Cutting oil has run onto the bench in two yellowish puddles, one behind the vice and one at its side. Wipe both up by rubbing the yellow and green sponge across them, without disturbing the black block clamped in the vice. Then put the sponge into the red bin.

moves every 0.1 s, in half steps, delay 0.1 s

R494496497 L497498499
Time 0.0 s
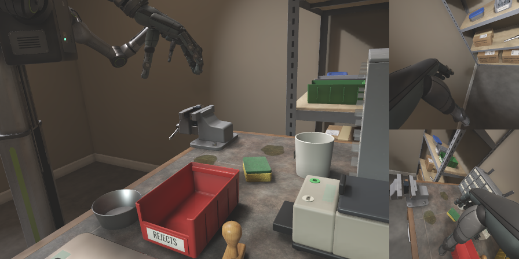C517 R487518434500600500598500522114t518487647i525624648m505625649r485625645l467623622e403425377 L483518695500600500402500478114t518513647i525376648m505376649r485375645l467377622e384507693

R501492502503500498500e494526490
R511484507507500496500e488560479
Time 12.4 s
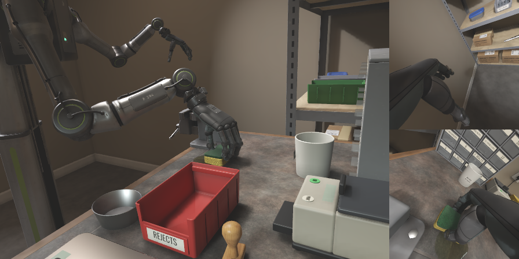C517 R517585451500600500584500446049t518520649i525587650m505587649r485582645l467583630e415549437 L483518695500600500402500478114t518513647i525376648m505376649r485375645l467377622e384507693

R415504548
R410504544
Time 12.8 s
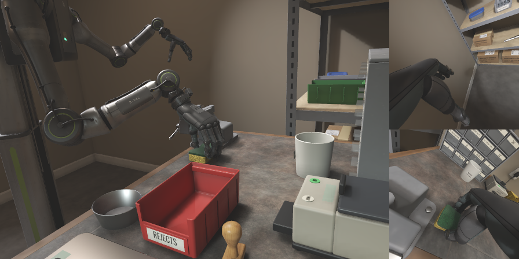C517 R504585457501600500584499446049t518520649i525587650m505587649r485582645l467583630e403555442 L483518696500600500402500478114t518513647i525376648m505376649r485375645l467377622e384507693

R496504465
R541504442
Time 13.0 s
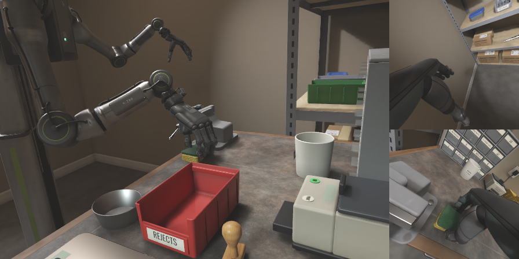C517 R503585456500600500584500446050t519519649i525587650m505586649r485582645l467583630e402554440 L482518696500600500402500478114t518513647i525376648m505376649r485375645l467377622e384507693

R566502435
R572502432500502500500
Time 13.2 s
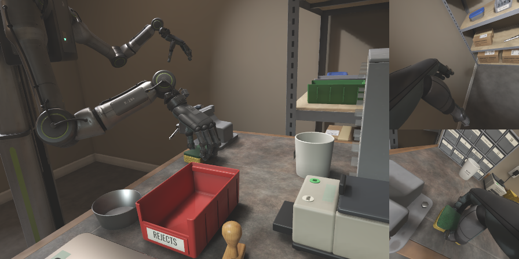C517 R508585450500600500584500446050t519519649i525586649m505586649r485582645l467583630e406551436 L483518696500600500402500478114t518513647i525376648m505376649r485375645l467377622e384507693

R561500433
R515500454
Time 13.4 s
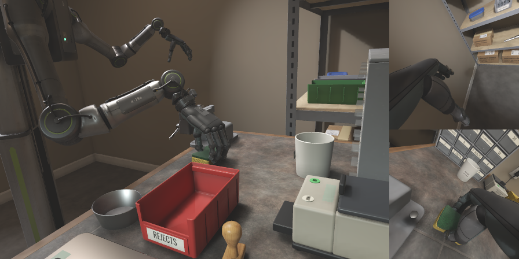C517 R514585445499600500584501446050t519519649i525586649m505586649r485581645l467583630e411548432 L483518696500600500402500478114t518513647i525376648m505376649r485375645l467377622e384507693

R467500482
R428502515
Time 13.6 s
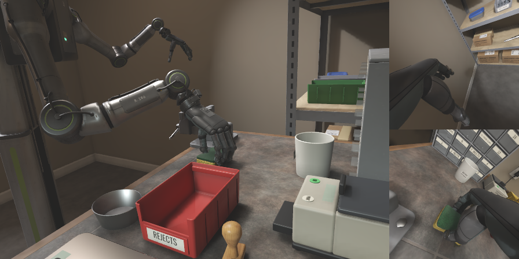C517 R513585443500600500584500446050t519519649i525587650m505586649r485582645l467583630e410547430 L483518695500600500402500478114t518513647i525376648m505376649r485375645l467377622e384507693

R412502536
R411502546
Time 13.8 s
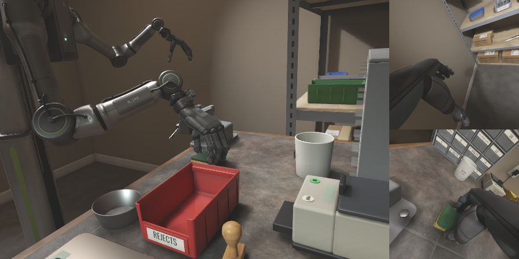C517 R506585445500600500584500446049t519520649i525587650m505586649r485582645l467583630e404550430 L483518695500600500402500478114t518513647i525376648m505376649r485375645l467377622e384507693

R423500546
R445490533
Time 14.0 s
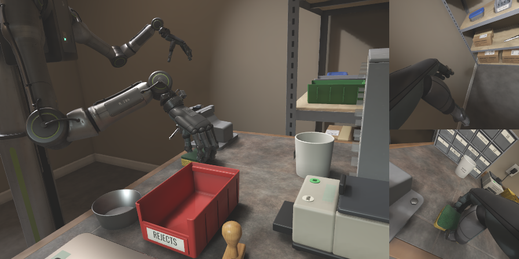C517 R499585449501600500584499446050t519520649i525587650m505586649r485582645l467583630e398553433 L483518695500600500402500478114t518513647i525376648m505376649r485375645l467377622e384507693

R470474517
R487448505
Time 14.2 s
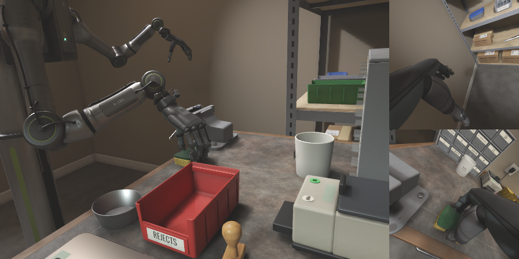C517 R496583451501600500584499446050t519519649i525587650m505586649r485582645l467583630e396554435 L483518696500600500402500478114t518513647i525376648m505376649r485375645l467377622e384507693

R496426500
R497426499
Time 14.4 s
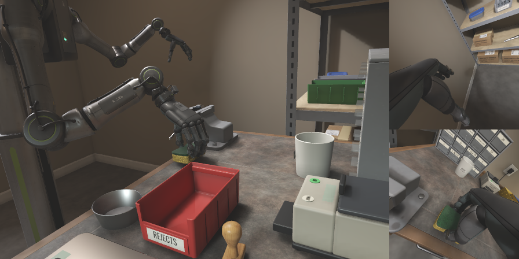C517 R496578451500600500584500446050t519519649i525587650m505586649r485582645l467583630e398552433 L483518696500600500402500478114t518513647i525376648m505376649r485375645l467377622e384507693

R499438498
R499462498
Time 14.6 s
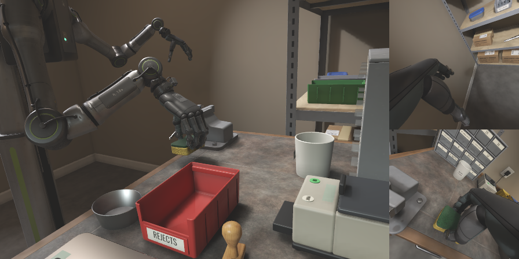C517 R496572452500600500584500446050t519519649i525587650m505586649r485582645l467583630e401551431 L483518695500600500402500478114t518513647i525376648m505376649r485375645l467377622e384507693

R499480498
hold
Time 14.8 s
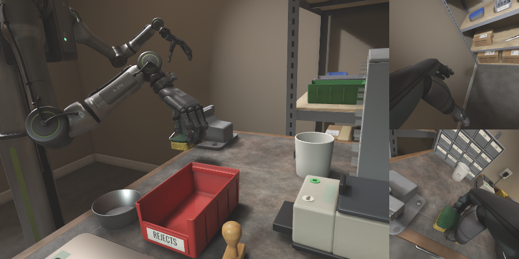C517 R496570451500600500584500446050t519519649i525587650m505586649r485582645l467583630e402550430 L483518695500600500402500478114t518513647i525376648m505376649r485375645l467377622e384507693

hold
hold
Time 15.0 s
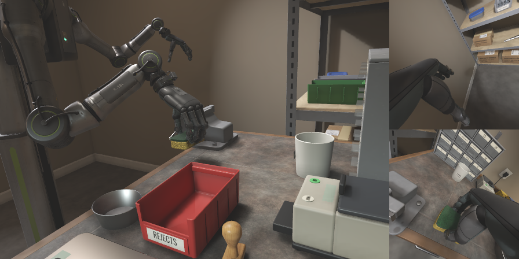C517 R496570451500600500584500446050t519519649i525587650m505586649r485582645l467583630e402550430 L483518695500600500402500478114t518513647i525376648m505376649r485375645l467377622e384507693

hold
hold
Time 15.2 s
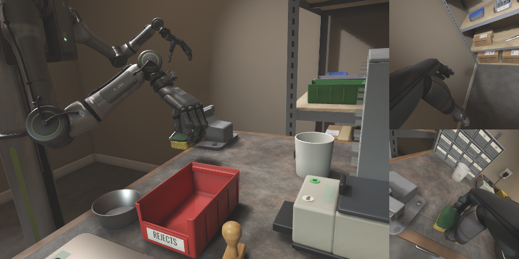C517 R496570451500600500584500446050t519519649i525587650m505586649r485582645l467583630e402550430 L483518695500600500402500478114t518513647i525376648m505376649r485375645l467377622e384507693

hold
R500500500
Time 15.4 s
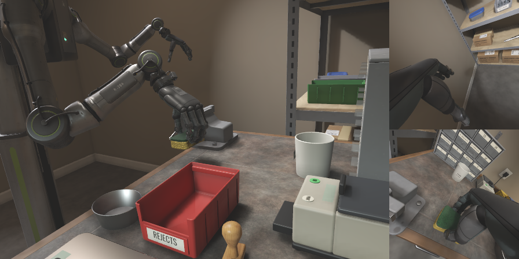C517 R496570451500600500584500446050t519519649i525587650m505586649r485582645l467583630e402550430 L483518695500600500402500478114t518513647i525376648m505376649r485375645l467377622e384507693

hold
hold
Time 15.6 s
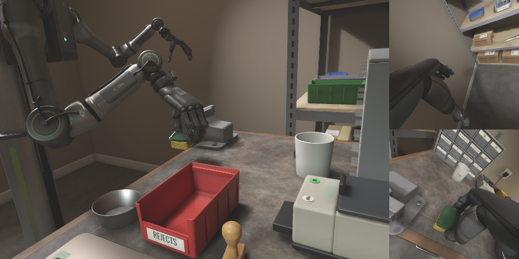C517 R496570452500600500584500446050t519519649i525587650m505586649r485582645l467583630e402550430 L483518695500600500402500478114t518513647i525376648m505376649r485375645l467377622e384507693

hold
R497496490500494500500
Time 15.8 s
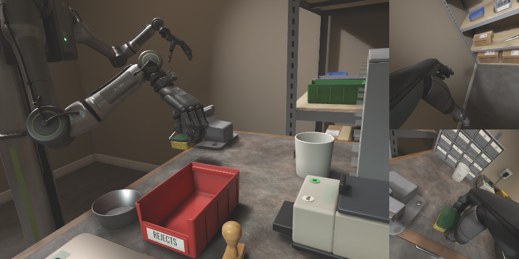C517 R496570452500600500584500446050t519519649i525587650m505586649r485582645l467583630e402550430 L483518695500600500402500478114t518513647i525376648m505376649r485375645l467377622e384507693

R496492477500488500500
R496486452500476500500
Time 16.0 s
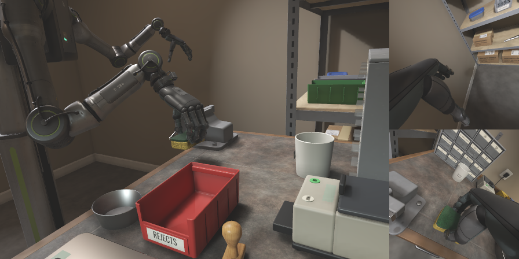C517 R496569450500600500586500448050t519519649i525587650m505586649r485582645l467583630e402549427 L483518696500600500402500478114t518513647i525376648m505376649r485375645l467377622e384507693

R495480431500466500500
R496476415500458500500
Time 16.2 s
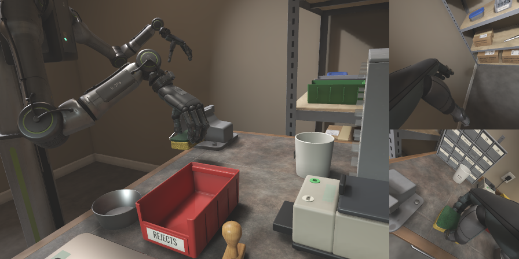C517 R496568445500600499590500456050t519519649i525587650m505586649r485582645l467583630e400543418 L483518696500600500402500478114t518513647i525376648m505376649r485375645l467377622e384507693

R494474409502456499500
R494474409502454499500
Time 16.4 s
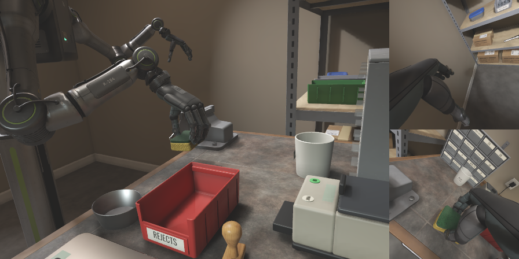C517 R496566438500600499595500468050t519519649i525587650m505586649r485582645l467583630e398534405 L483518695500600500402500478114t518513647i525376648m505376649r485375645l467377622e384507693

R494474412502454499500
R495476413502454499500
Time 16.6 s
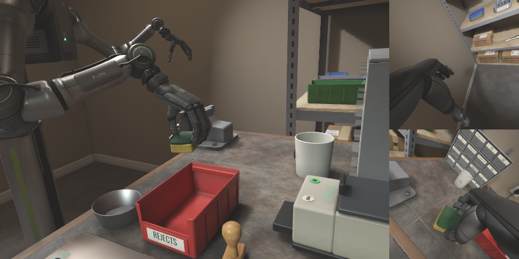C517 R495564430500600500598500482050t519519649i525587650m505586649r485582645l467583630e395522393 L483518695500600500402500478114t518513647i525376648m505376649r485375645l467377622e384507693

R494478416502456499500
R495480418502456499500
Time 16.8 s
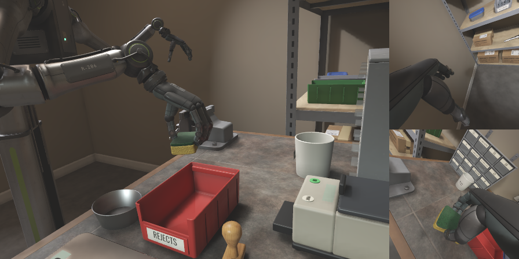C517 R495562422500600500600500499050t519519649i525587650m505586649r485582645l467583630e392511385 L483518695500600500402500478114t518513647i525376648m505376649r485375645l467377622e384507693

R494480421500454500500
R496482424500454500500
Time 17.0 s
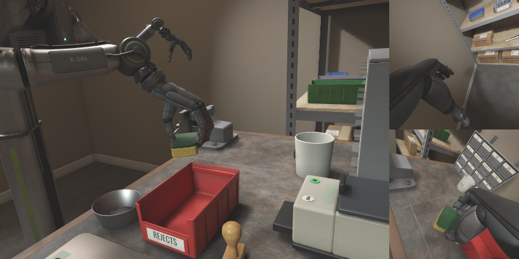C517 R495561415499600500599501513050t519519649i525587650m505586649r485582645l467583630e391500379 L483518695500600500402500478114t518513647i525376648m505376649r485375645l467377622e384507693

R497484426500456500500
R497486430501456497500
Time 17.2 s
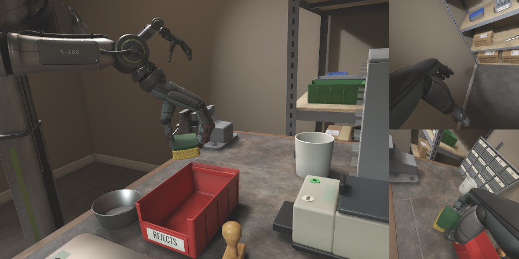C517 R494560410499600500597501523050t519519649i525587650m505586649r485582645l467583630e390493376 L483518695500600500402500478114t518513647i525376648m505376649r485375645l467377622e384507693

R496486433501458497500
R496488436499456498500
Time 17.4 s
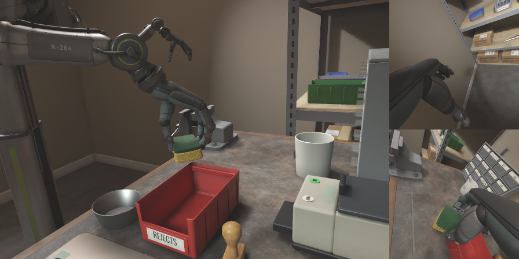C517 R494559404499600500594500535050t519519649i525587650m505586649r485582645l467583630e390488374 L483518695500600500402500478114t518513647i525376648m505376649r485375645l467377622e384507693

R497490437500456500500
R497492442500454500500
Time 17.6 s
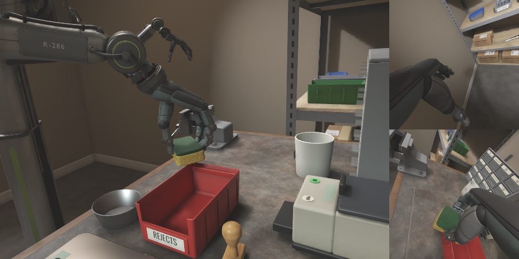C517 R494559399499600500588501547050t519519649i525587650m505586649r485582645l467583630e391486374 L483518695500600500402500478114t518513647i525376648m505376649r485375645l467377622e384507693

R497494442500454500500
R497494437500454500500
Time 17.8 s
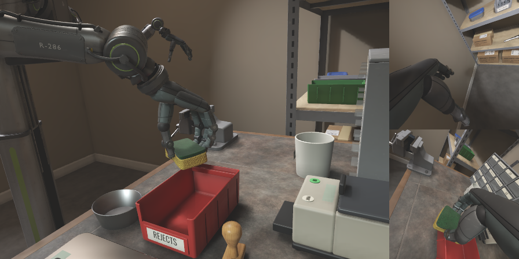C517 R494558392499600500579501561050t519519649i525587650m505586649r485582645l467583630e393485374 L483518695500600500402500478114t518513647i525376648m505376649r485375645l467377622e384507693

R495496431500454500500
R495496427499454498500
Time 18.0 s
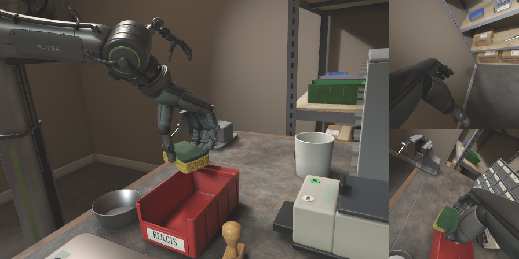C517 R494558388499600500572500569050t519519649i525587650m505586649r485582645l467583630e396487375 L483518695500600500402500478114t518513647i525376648m505376649r485375645l467377622e384507693

R495498427499454498500
R495504431500456500500
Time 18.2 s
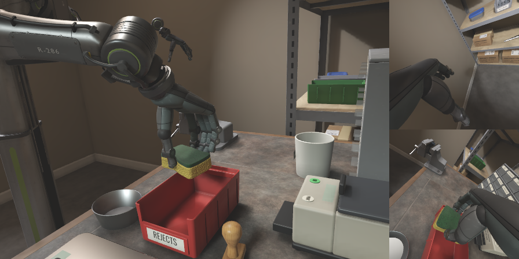C517 R494558381500600500562500578050t519519649i525587650m505586649r485582645l467583630e401488377 L483518695500600500402500478114t518513647i525376648m505376649r485375645l467377622e384507693

R494516441500462500500
R494540462498474501500
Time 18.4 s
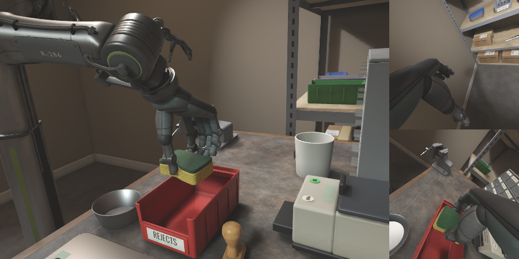C517 R494560374501600501551499586050t519519649i525587650m505586649r485582645l467583630e407491379 L483518695500600500402500478114t518513647i525376648m505376649r485375645l467377622e384507693

R495566480498486501500
R496580493
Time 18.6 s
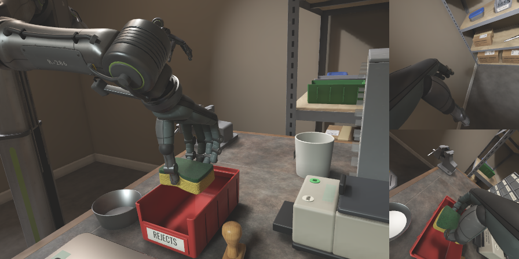C517 R494566373501600501547499588050t519519649i525587650m505586649r485582645l467583630e411495382 L483518695500600500402500478114t518513647i525376648m505376649r485375645l467377622e384507693

R497584499
R498574501
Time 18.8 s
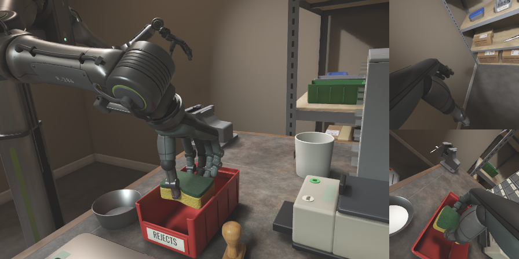C517 R494572373500600501547499588050t519519649i525587650m505586649r485582645l467583630e414499385 L483518695500600500402500478114t518513647i525376648m505376649r485375645l467377622e384507693

R497560502
R497546502
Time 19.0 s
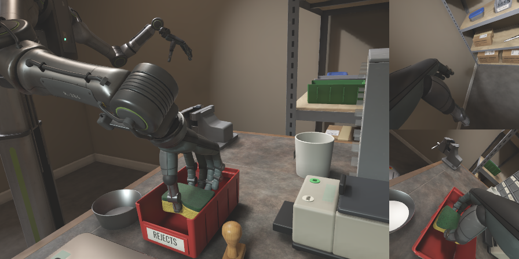C517 R494578373500600501547499588050t519519649i525587650m505586649r485582645l467583630e417502388 L483518695500600500402500478114t518513647i525376648m505376649r485375645l467377622e384507693

R497536502
R497522502
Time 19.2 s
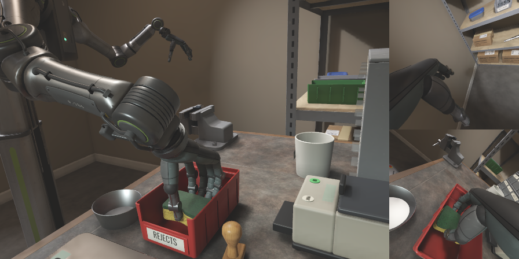C517 R494581373500600501547499588050t519519649i525587650m505586649r485582645l467583630e418504390 L483518695500600500402500478114t518513647i525376648m505376649r485375645l467377622e384507693

hold
R498500501
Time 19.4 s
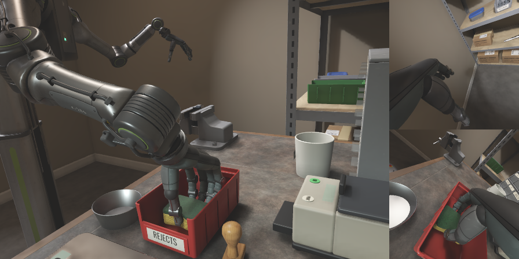C517 R494583373500600500547500588050t519519649i525587650m505586649r485582645l467583630e419504390 L483518695500600500402500478114t518513647i525376648m505376649r485375645l467377622e384507693

hold
hold
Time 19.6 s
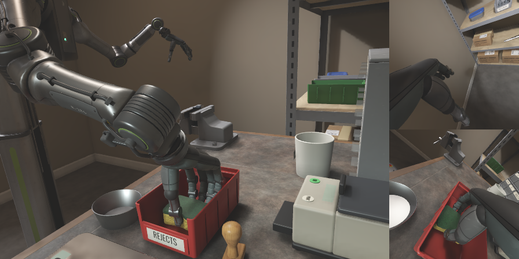C517 R494583373500600500547500588050t519519649i525587650m505586649r485582645l467583630e419505390 L483518695500600500402500478114t518513647i525376648m505376649r485375645l467377622e384507693

hold
hold
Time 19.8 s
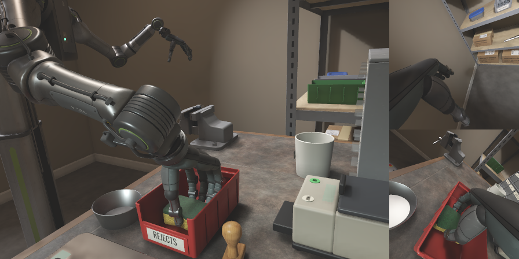C517 R494583373500600500547500588050t519519649i525587650m505586649r485582645l467583630e419505390 L483518695500600500402500478114t518513647i525376648m505376649r485375645l467377622e384507693

hold
R498496504
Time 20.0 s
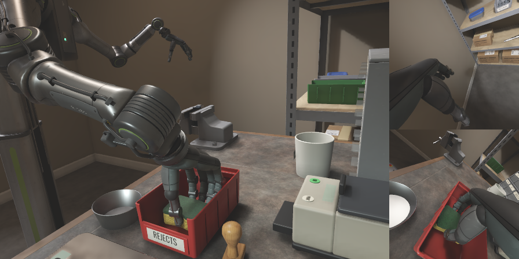C517 R494583373500600500547500588050t519519649i525587650m505586649r485582645l467583630e419505390 L483518695500600500402500478114t518513647i525376648m505376649r485375645l467377622e384507693

hold
hold
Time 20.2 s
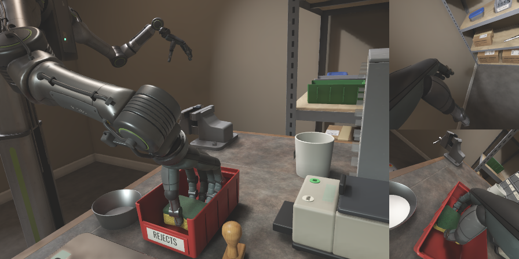C517 R494583373500600500547500588050t519519649i525587650m505586649r485582645l467583630e419505390 L483518695500600500402500478114t518513647i525376648m505376649r485375645l467377622e384507693

hold
R497498502i500498500
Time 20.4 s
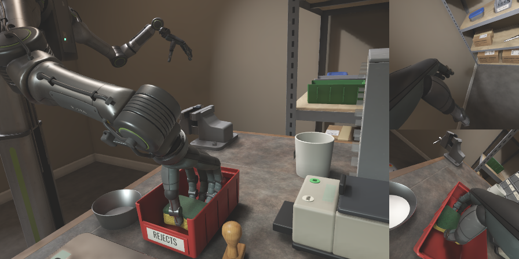C517 R494583373500600500547500588050t519519649i525587650m505586649r485582645l467583630e419505390 L483518695500600500402500478114t518513647i525376648m505376649r485375645l467377622e384507693

Rt499502500i500502500m500503500r500503500l500504501
Rt499495500i500510500m500511500r500513500l500511502
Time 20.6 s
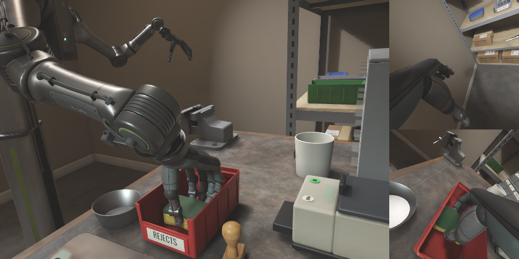C517 R494583373500600500547500588051t519519649i525588650m505587649r485583645l467584630e419505390 L483518695500600500402500478114t518513647i525376648m505376649r485375645l467377622e384507693

Rt499490500i500515500m500516500r500520499l500520500
Rt499490499i500513499r501518499l501515499
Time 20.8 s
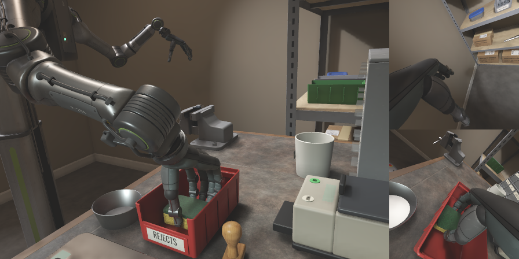C517 R493583373500600500547500588065t518514649i525597650m505597649r485595645l467595632e418505390 L483518695500600500402500478114t518513647i525376648m505376649r485375645l467377622e384507693

hold
Rr500503500l501502500
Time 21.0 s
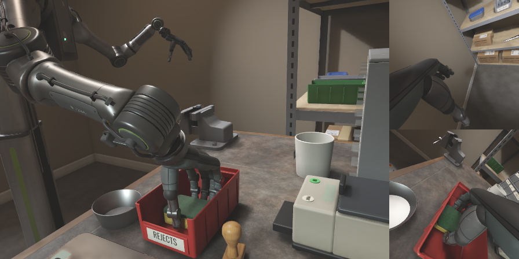C517 R494583373500600500547500588077t517508648i525603649m505603649r485604645l468603630e419505390 L483518695500600500402500478114t518513647i525376648m505376649r485375645l467377622e384507693

Rm500501500l500501500
R497494502l500502500
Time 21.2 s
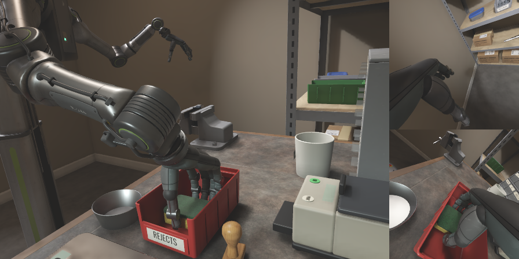C517 R494583373500600500547500588078t517507648i525604649m505603649r485605645l468604630e419505390 L483518695500600500402500478114t518513647i525376648m505376649r485375645l467377622e384507693

R497484502l499503499
R497466502
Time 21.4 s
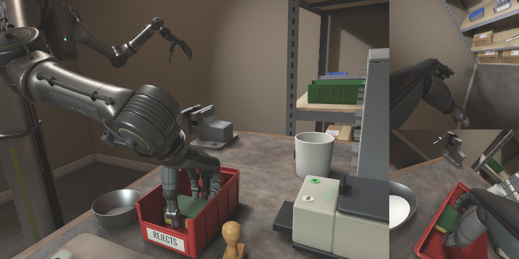C517 R494582373500600500547500588079t517507648i525604649m505603649r485604645l468605630e418504390 L483518695500600500402500478114t518513647i525376648m505376649r485375645l467377622e384507693

R497438499
R497412499
